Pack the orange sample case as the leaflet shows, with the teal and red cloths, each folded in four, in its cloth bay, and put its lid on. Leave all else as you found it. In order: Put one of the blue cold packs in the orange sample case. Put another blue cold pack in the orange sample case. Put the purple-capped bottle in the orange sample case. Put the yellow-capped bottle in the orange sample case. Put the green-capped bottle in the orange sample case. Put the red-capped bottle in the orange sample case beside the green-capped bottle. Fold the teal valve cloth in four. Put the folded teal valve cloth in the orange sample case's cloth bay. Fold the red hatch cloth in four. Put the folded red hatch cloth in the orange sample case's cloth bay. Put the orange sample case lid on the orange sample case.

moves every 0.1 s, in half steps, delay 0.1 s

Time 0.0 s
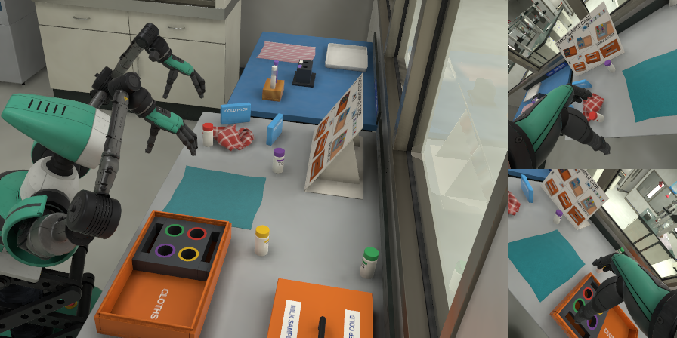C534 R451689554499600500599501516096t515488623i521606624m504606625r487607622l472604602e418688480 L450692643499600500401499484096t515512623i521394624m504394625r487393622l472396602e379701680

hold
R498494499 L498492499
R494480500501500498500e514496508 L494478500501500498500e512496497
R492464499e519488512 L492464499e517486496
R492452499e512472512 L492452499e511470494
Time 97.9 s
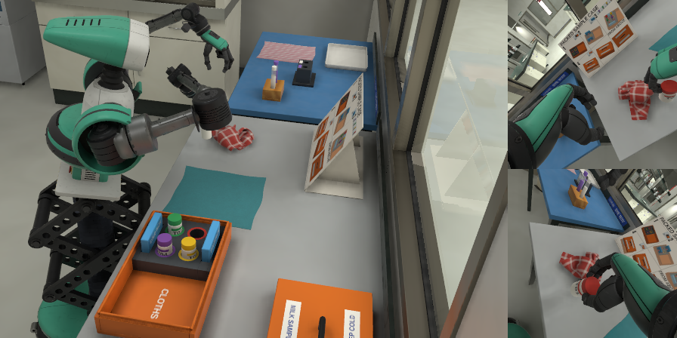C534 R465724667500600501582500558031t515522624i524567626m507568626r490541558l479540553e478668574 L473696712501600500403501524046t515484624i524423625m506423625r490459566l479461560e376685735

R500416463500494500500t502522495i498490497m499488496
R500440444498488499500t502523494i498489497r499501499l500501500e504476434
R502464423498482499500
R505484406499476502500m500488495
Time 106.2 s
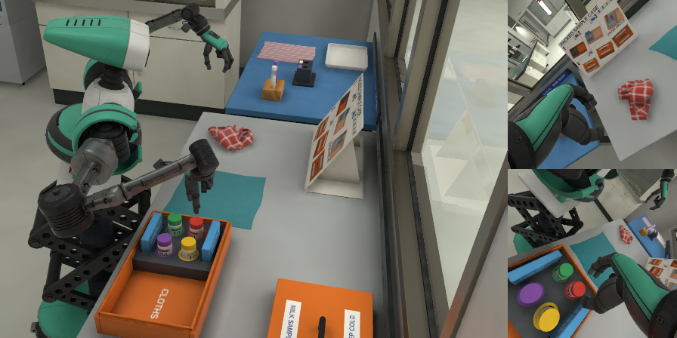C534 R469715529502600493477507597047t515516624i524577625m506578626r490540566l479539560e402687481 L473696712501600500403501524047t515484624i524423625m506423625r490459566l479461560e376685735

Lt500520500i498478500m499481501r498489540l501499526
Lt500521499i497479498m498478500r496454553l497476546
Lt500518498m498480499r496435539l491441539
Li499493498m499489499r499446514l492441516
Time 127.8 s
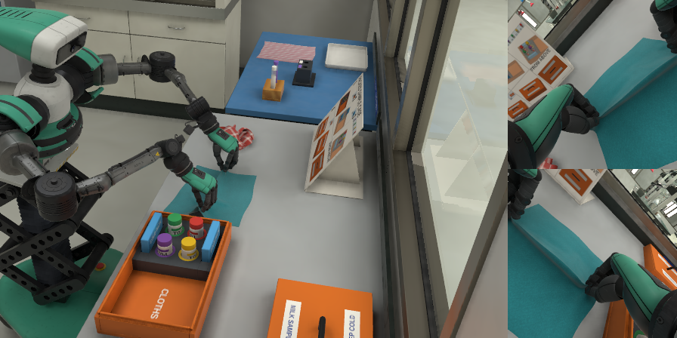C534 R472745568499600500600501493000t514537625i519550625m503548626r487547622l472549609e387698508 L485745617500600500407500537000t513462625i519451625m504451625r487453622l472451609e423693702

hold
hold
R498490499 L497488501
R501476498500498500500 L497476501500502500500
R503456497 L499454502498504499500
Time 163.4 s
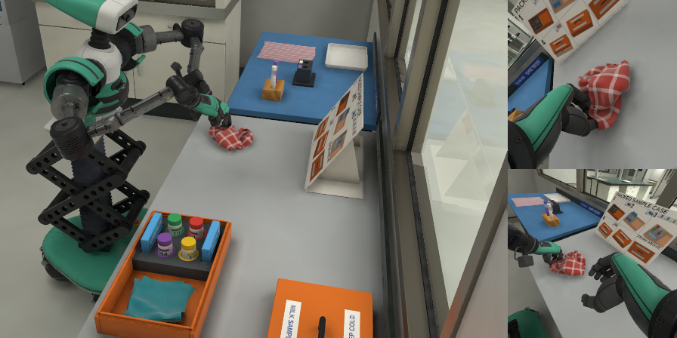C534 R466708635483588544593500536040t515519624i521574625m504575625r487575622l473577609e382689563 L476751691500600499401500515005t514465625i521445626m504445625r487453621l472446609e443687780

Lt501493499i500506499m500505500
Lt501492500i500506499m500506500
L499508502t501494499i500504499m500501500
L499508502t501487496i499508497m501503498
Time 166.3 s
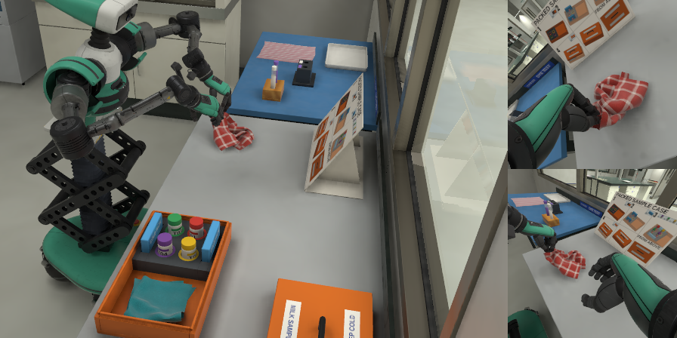C534 R466708635483588544593500536040t515519624i521574625m504575625r487575622l473577609e382688563 L477732696500600500401500516000t514461626i521449626m504449626r487453621l473451609e439680786

R501498498 L499456491500512500500
L501442487500514500500
L500432485502516501500
L501426483502516501500
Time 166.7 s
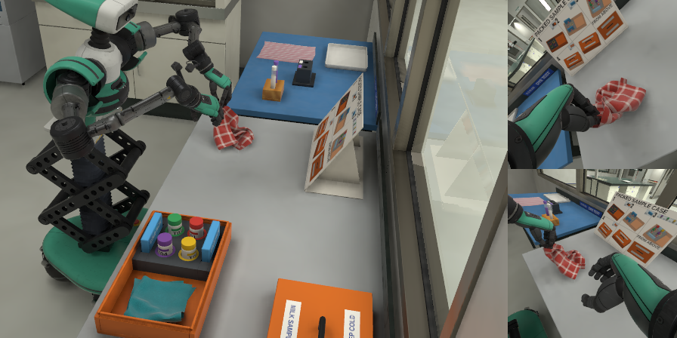C534 R467708635483588544593500536040t515519624i521574625m504575625r487575622l473577609e382688563 L477722694500600500403500525000t514461626i521449626m504449626r487453621l473451609e439676785

L500424485500518500500e499470493
L501418487500518500500e497464492
L500412489500518500500
L500406489500516500500
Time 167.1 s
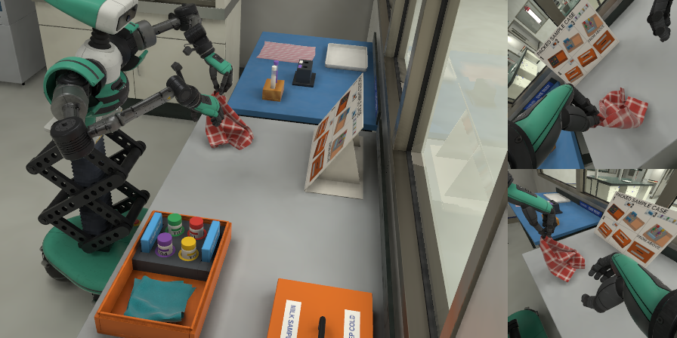C534 R467708635483588544593500536040t515519624i521574625m504575625r487575622l473577609e382689563 L477705691500600501407500537000t514461626i521449626m504449626r487453621l473451609e438669783

L499402491500516500500
L500398494500516500500
L500400494500516500500e496462483
L500410496500514500500
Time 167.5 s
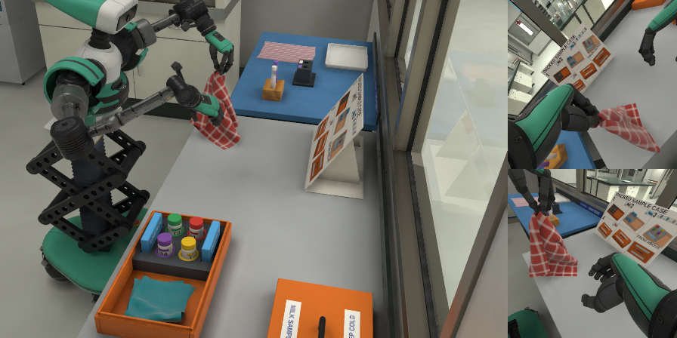C534 R467708635483588544593500536040t515519624i521574625m504575625r487575622l473577609e382689563 L477687689500600501412499547000t514461626i521449626m504449626r487453621l473451609e439664781

L498424495500512500500
L499448497500510500500
L501468498
L500484500498502499500
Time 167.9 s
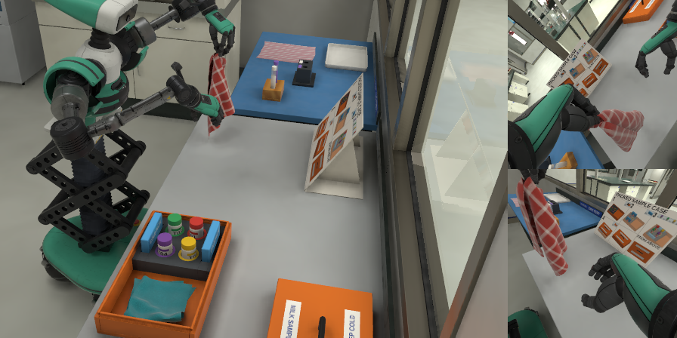C534 R466708635483588544593500536040t515519624i521574625m504575625r487575622l473577609e382689563 L477670688500600501417499555000t514461626i521449626m504449626r487453621l473451609e439658776

hold
L500500500500500500500
hold
hold
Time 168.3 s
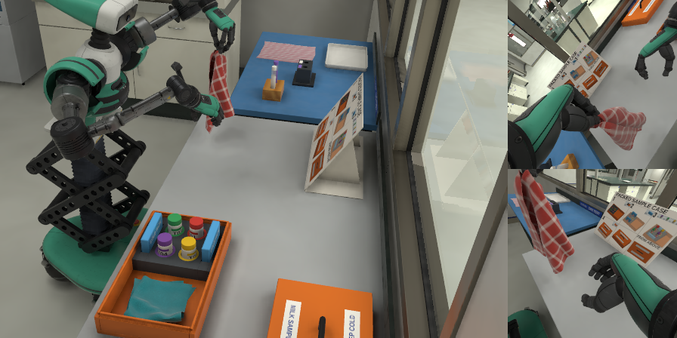C534 R467708635483588544593500536040t515519624i521574625m504575625r487575622l473577609e382689563 L477669688500600500417500556000t514461626i521449626m504449626r487453621l473451609e439658776

hold
hold
hold
hold
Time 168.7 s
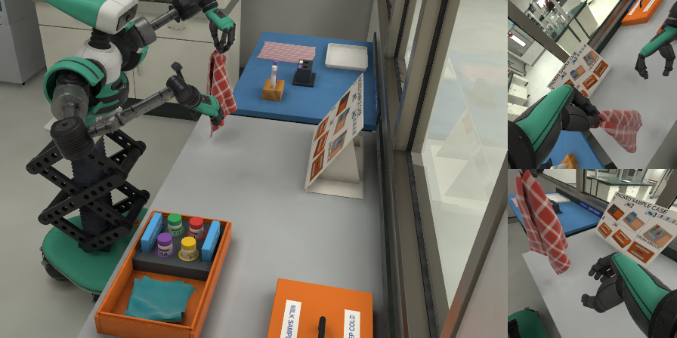C534 R467708635483588544593500536040t515519624i521574625m504575625r487575622l473577609e382689563 L477669688500600500417500556000t514461626i521449626m504449626r487453621l473451609e439658776

hold
hold
hold
hold
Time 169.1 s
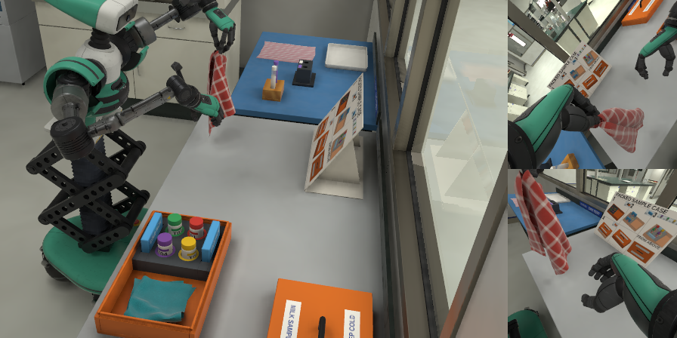C534 R467708635483588544593500536040t515519624i521574625m504575625r487575622l473577609e382689563 L477669688500600500417500556000t514461626i521449626m504449626r487453621l473451609e439658776

hold
hold
hold
hold
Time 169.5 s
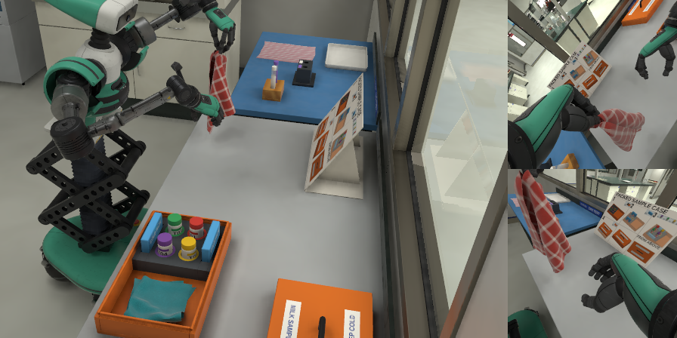C534 R467708635483588544593500536040t515519624i521574625m504575625r487575622l473577609e382689563 L477669688500600500417500556000t514461626i521449626m504449626r487453621l473451609e439658776

hold
hold
hold
hold
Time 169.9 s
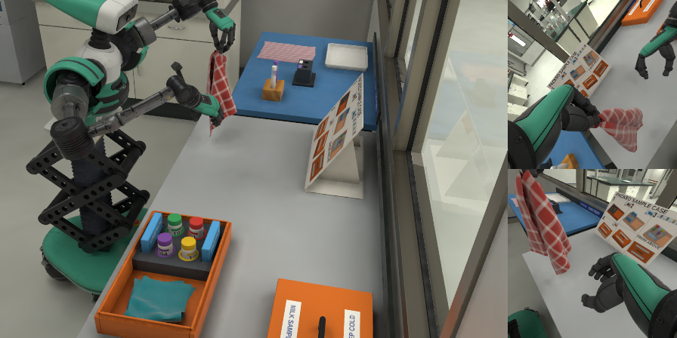C534 R467708635483588544593500536040t515519624i521574625m504575625r487575622l473577609e382689563 L477669688500600500417500556000t514461626i521449626m504449626r487453621l473451609e439658776

hold
hold
hold
hold
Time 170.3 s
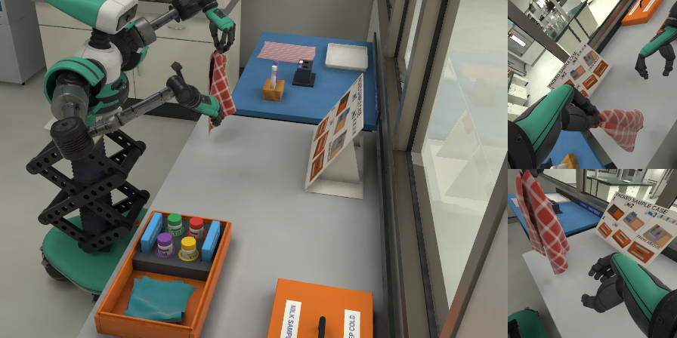C534 R467708635483588544593500536040t515519624i521574625m504575625r487575622l473577609e382689563 L477669688500600500417500556000t514461626i521449626m504449626r487453621l473451609e439658776

hold
hold
hold
hold
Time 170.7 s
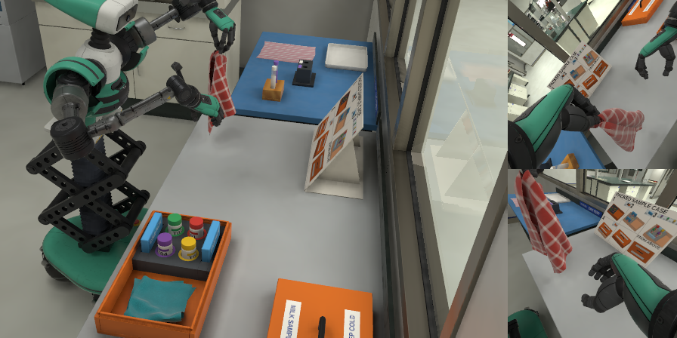C534 R467708635483588544593500536040t515519624i521574625m504575625r487575622l473577609e382689563 L477669688500600500417500556000t514461626i521449626m504449626r487453621l473451609e439658776

hold
hold
hold
hold
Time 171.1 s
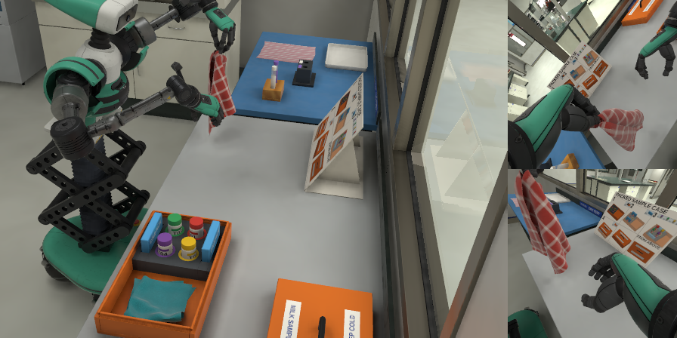C534 R467708635483588544593500536040t515519624i521574625m504575625r487575622l473577609e382689563 L477669688500600500417500556000t514461626i521449626m504449626r487453621l473451609e439658776

hold
hold
hold
hold
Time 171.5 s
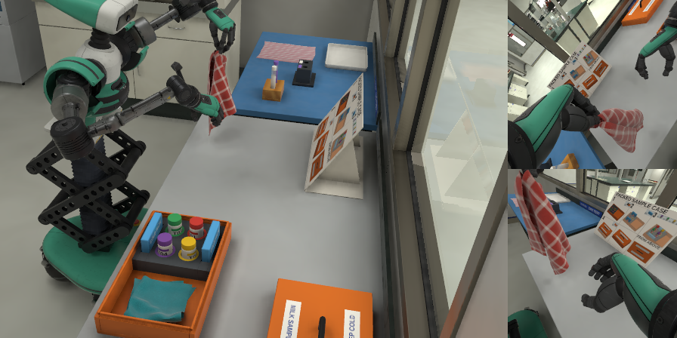C534 R467708635483588544593500536040t515519624i521574625m504575625r487575622l473577609e382689563 L477669688500600500417500556000t514461626i521449626m504449626r487453621l473451609e439658776

hold
hold
hold
hold
